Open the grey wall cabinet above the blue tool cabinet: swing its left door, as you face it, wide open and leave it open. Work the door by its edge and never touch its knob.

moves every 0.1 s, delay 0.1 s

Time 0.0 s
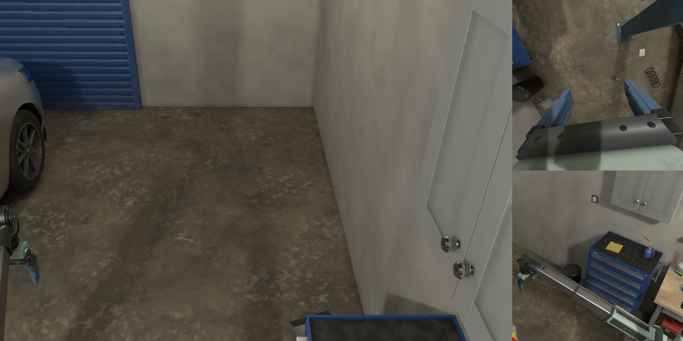C533 R331769515500600500400500499094e336720492

hold
R506499499502501501500
R516497496506503502500
R529494493511505503500
R538492491515506505500
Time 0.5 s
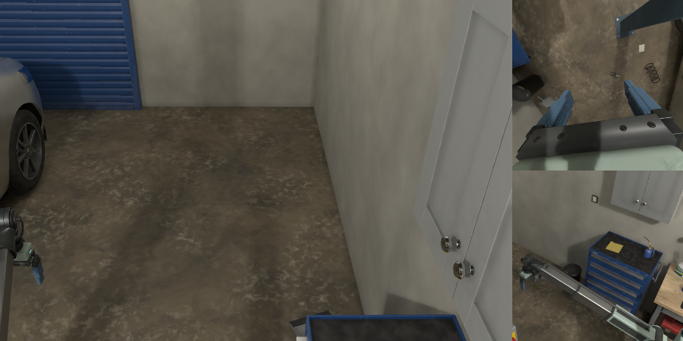C533 R336768514498600506400498502094e340719489

R543490490516507505500
R543490490516508505500
R544490491517509505500
R545489490517509504500
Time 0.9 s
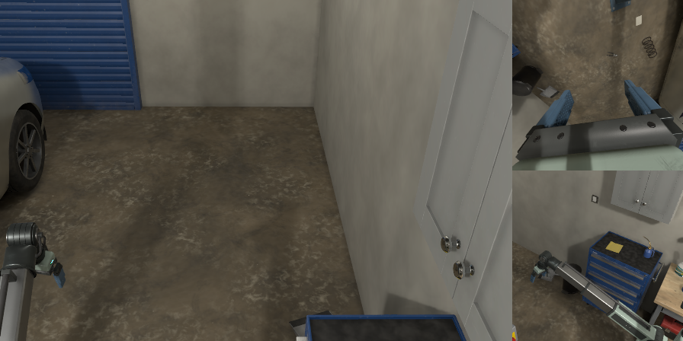C533 R355764510492595531401488512094e360718471

R544490490516508504500
R546489490516508504500
R547488489516509504500
R547488489516509503500
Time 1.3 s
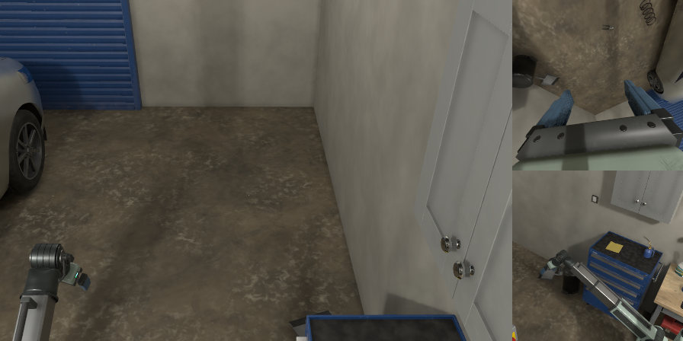C533 R375759505491584554405477520094e378720454

R547489489516509503500
R548489488516510503500
R548488488516510503500
R549487488516509503500
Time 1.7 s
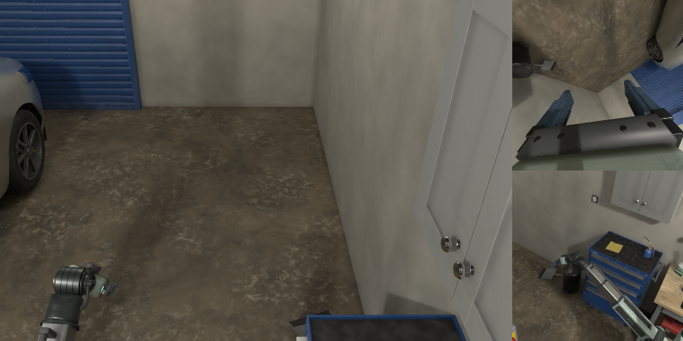C533 R397753500497567574410466527094e395725437

R550487487516509502500
R550487487516510502500
R552487487516511502500
R554486486517511502500
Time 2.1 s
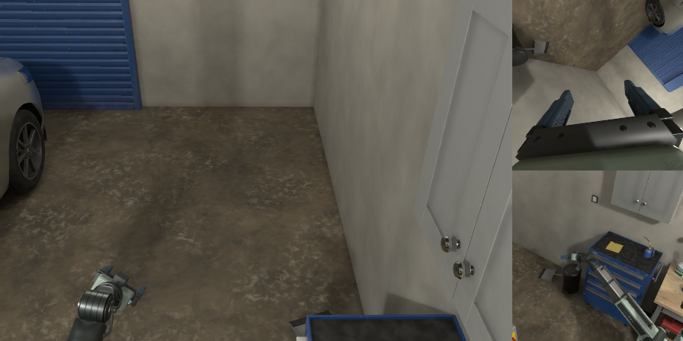C533 R419747495506548588416455530094e410730424

R554486485516510501500
R554487484516510501500
R552487485516510501500
R553486484515510501500
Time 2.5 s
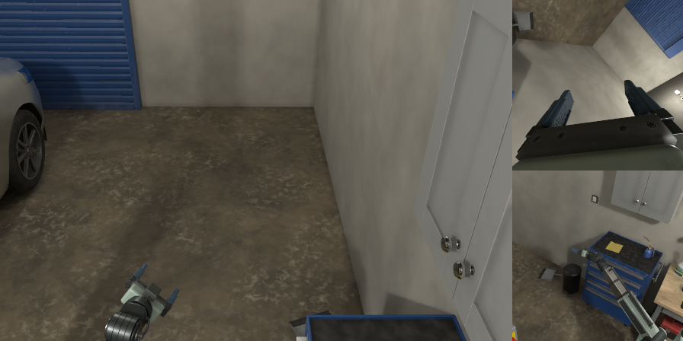C533 R443741489519525595422445530094e424736413

R554486484515510500500
R553486484515510500500
R554486483515510500500
R553486483515510500500
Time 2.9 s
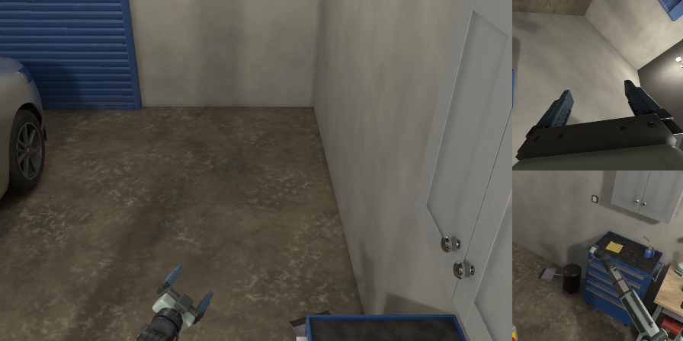C533 R467735482533503594427438528094e437742407

R554487483515510499500
R553487483515509499500
R553486482514509499500
R554486482514509498500
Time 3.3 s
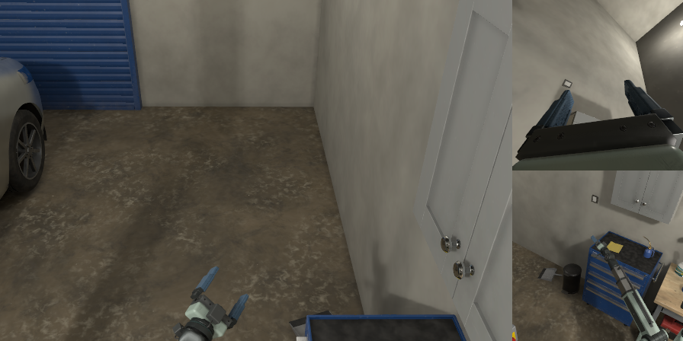C533 R491729474545482587430432523094e451747404

R553487482515509498500
R553487481515509498500
R555488480514509497500
R554488481514508497500
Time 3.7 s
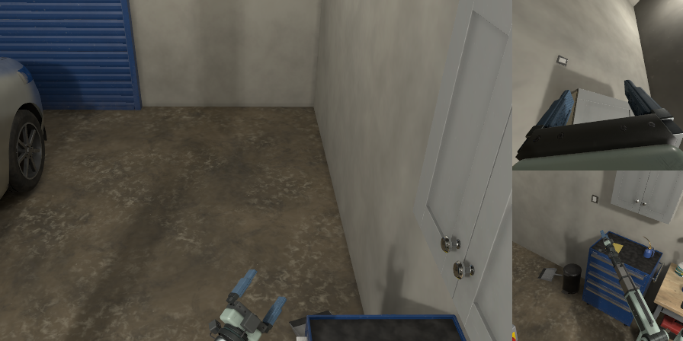C533 R514723467556463574431430517094e466751404

R553487481514508496500
R552488481514508496500
R552487480514508496500
R550487481514508496500
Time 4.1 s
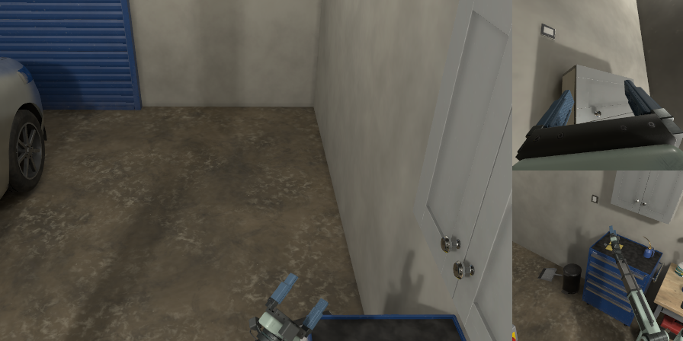C533 R538717459561445557428431510094e485755407

R552488480514508495500
R551488481514508494500
R551487481514508494500
R551488480514508494500
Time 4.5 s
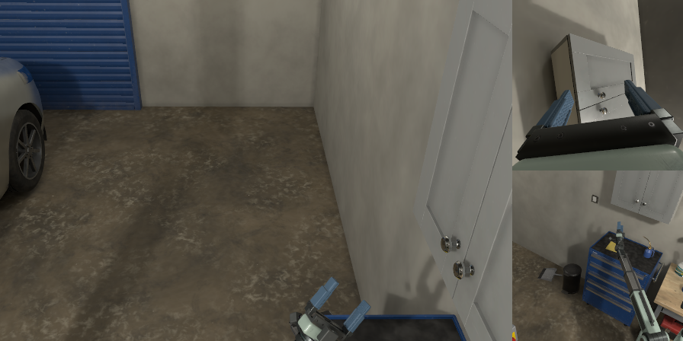C533 R561711450561430537424436504094e505757411

R549488480514508493500
R550488480514508492500
R547489482513507492500
R539491485510505494500
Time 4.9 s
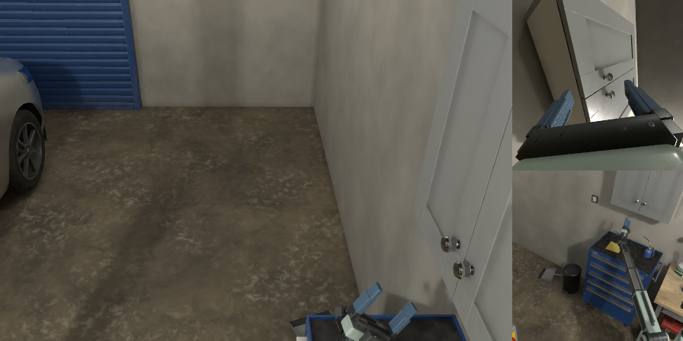C533 R583706441556418513417444501094e530758417

R530493488508504495500
R523495490506504496500
R513497495504502498500
hold
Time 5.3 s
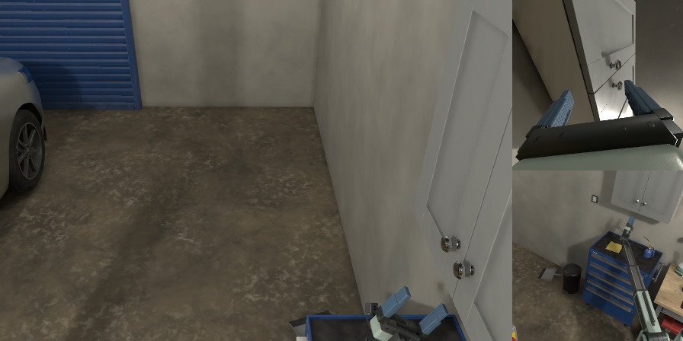C533 R596703437550414501414450500094e547757420

hold
hold
R500499501
R500490502
R500481504
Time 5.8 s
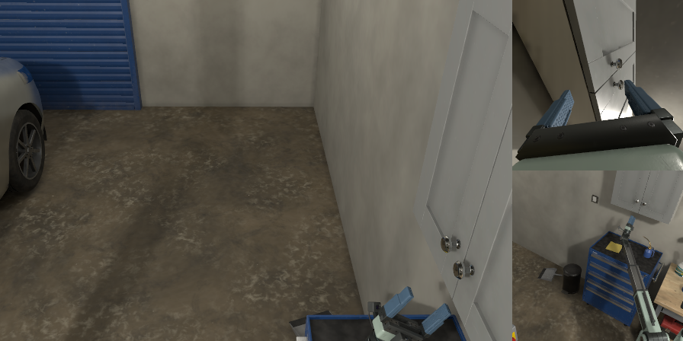C533 R596703437550413500413450499094e548757421

R499477504
R499477504
R499481502
R500485501
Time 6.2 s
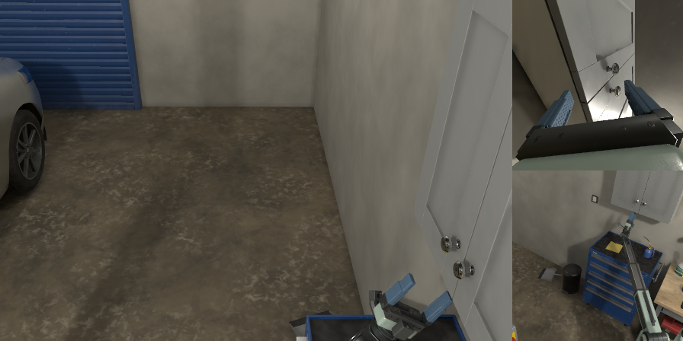C533 R596694438550414500414450499094e548748423

R500487500
R500487500
R499486500
R498483500
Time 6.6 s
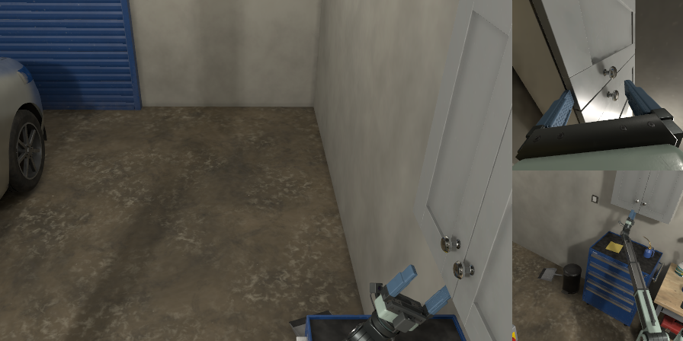C533 R596689438552414500414448499094e548744423

R494482500
R490483500
R485483500
R480484500
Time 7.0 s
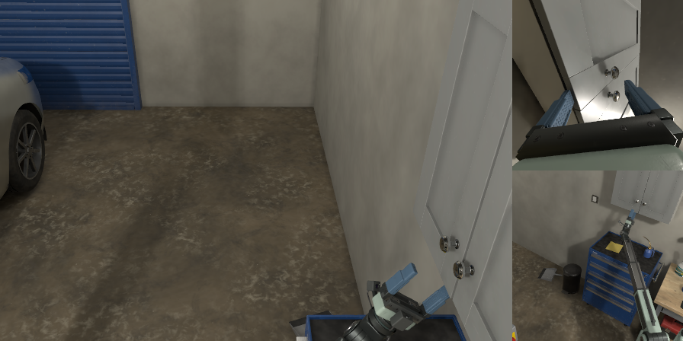C533 R595689438555417500417445500094e544742422

R474485501
R470487502
R465490504500500492500
R463492507499501492500
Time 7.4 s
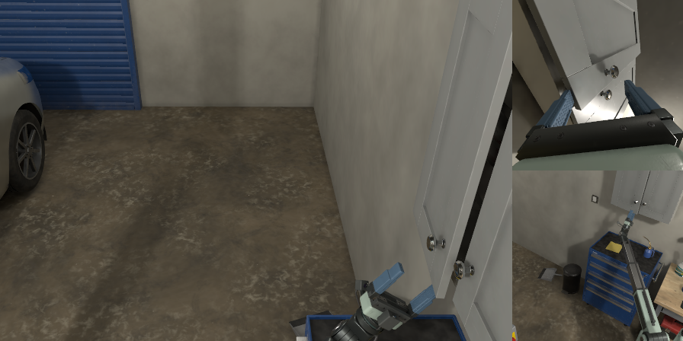C533 R587689439556417500417444500094e537742423

R460494510499503492500
R459495514498504492500
R456496520497506492500
R457497524496508492500
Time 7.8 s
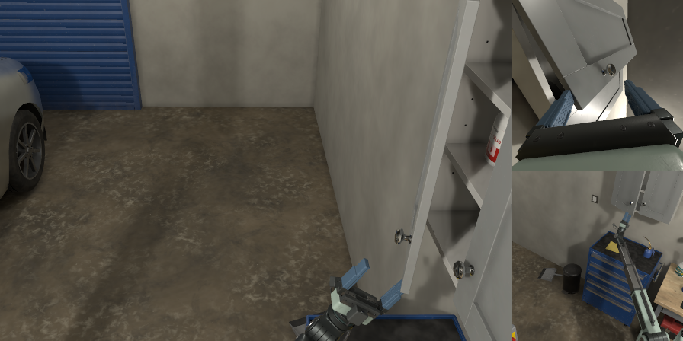C533 R570689443551414499414449505094e523744427

R456497530495510492500
R459497533495511493500
R461497539494512493500
R465497541493513493500
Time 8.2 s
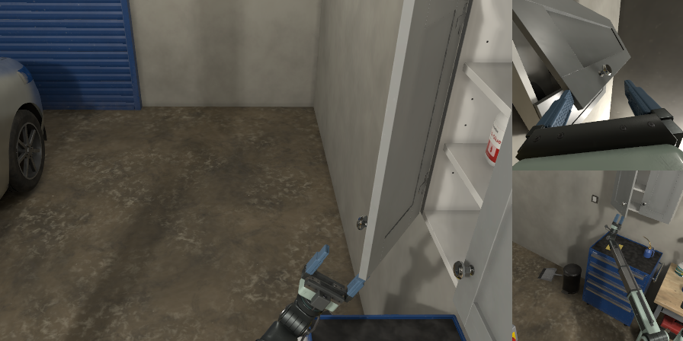C533 R551690455545411496413455520094e510747439

R468497545492514494500
R472497547492514494500
R476497549492514494500
R481497549492513495500
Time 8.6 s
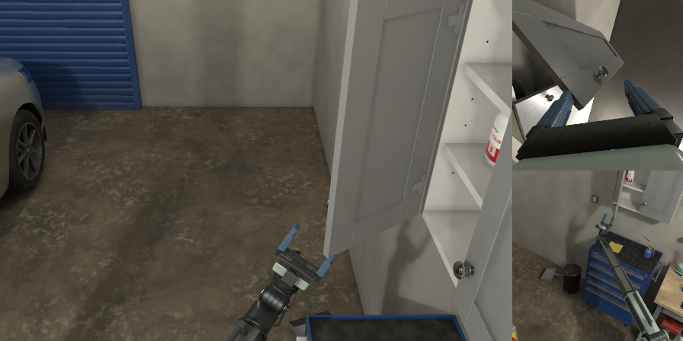C533 R537691475539408495417463543094e501749457

R485497551492512496500
R488497553492512496500
R492497552492511497500
R496496551493510498500
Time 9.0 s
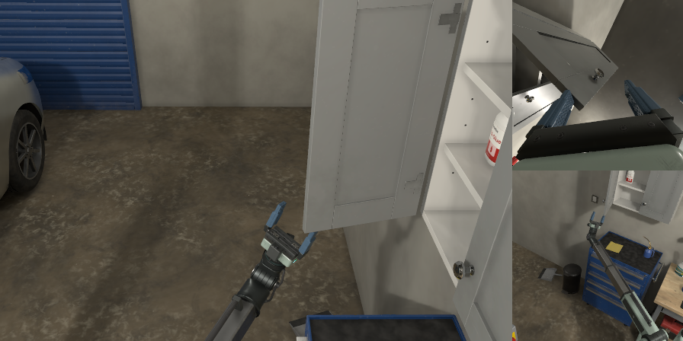C533 R529692497534406496427471562094e497751478

R499496547494507498500
R501496542494505498500
R503495538495504498500
R503495531
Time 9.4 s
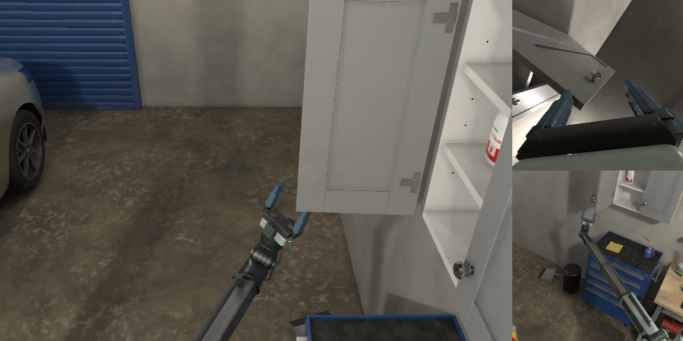C533 R529693519533406498435475572094e498751498

R503495524497501498500
R502495516
R501494509
R500494505
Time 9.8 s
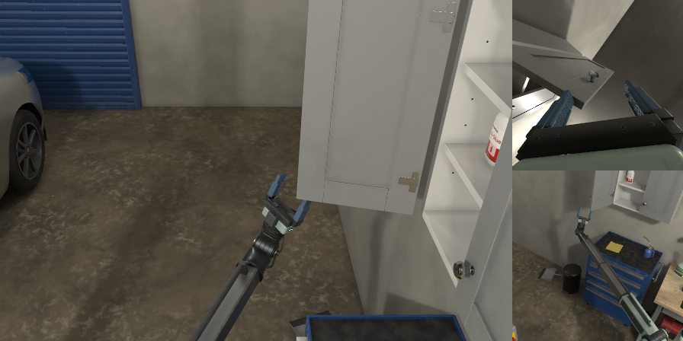C533 R530693530533406498437477574094e500751509

hold
hold
hold
R499504499
R498515499
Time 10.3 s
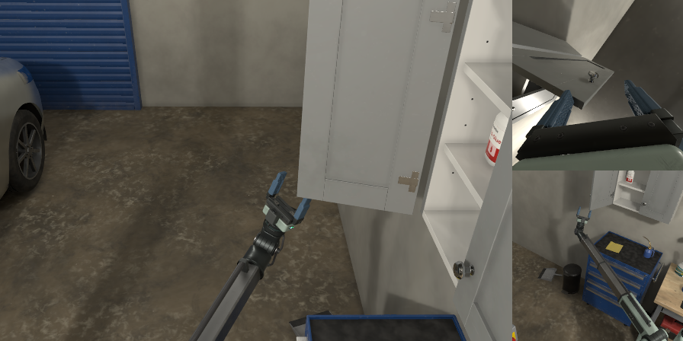C533 R531693531533406498437477574094e500751510

R499532496
R496543491
R491545483
R485540474
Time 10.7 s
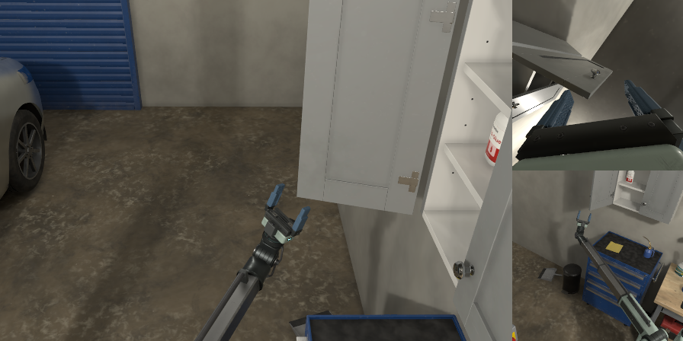C533 R529705529532405500436479574094e499763507

R480534465
R478524463
R481517469
R487509479
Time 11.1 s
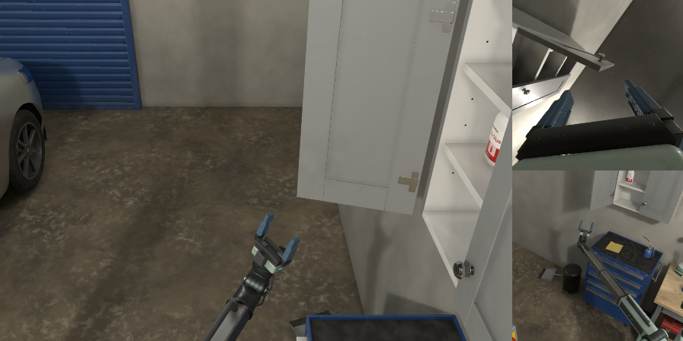C533 R521720515532405501436479574094e491776493

R494503489
hold
R500500500
hold
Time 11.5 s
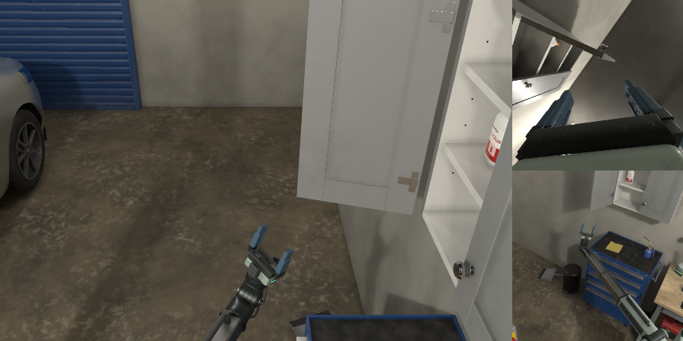C533 R518722509532405500436479574094e488778487

hold
hold
hold
hold
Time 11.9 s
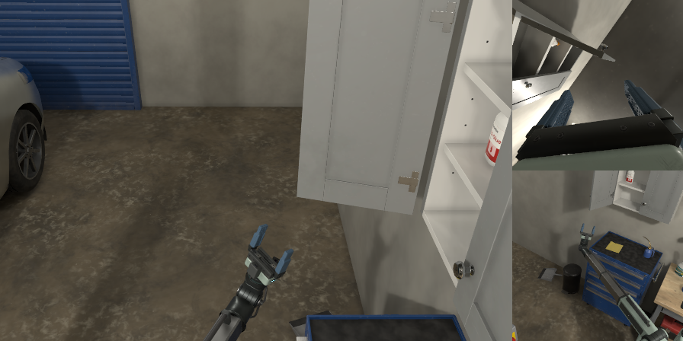C533 R518722509532405500436479574094e488779487

hold
hold
hold
hold
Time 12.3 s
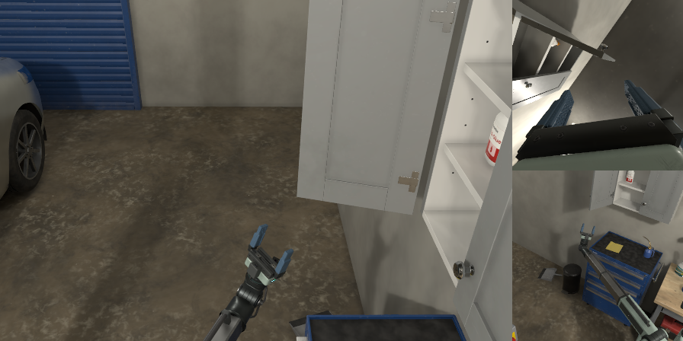C533 R518722509532405500436479574094e488779487

done
